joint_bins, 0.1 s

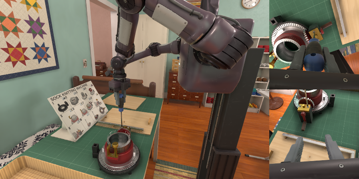R joints 81 58 -100 81 -57 46 19, 492 -217 223, -13 75 -64, 99 17 0, 44. L joints 122 3 -127 102 -49 25 -29, 434 -10 266, -1 -1 -100, -59 -80 1, 33. Torso joints 906. Base. Camera 284 657 560, 11 -94 -32, -99 -11 0

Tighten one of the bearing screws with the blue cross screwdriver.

128 128 128 128 128 128 128 102 133 123 122 129 137 130 88 0 128 128 128 128
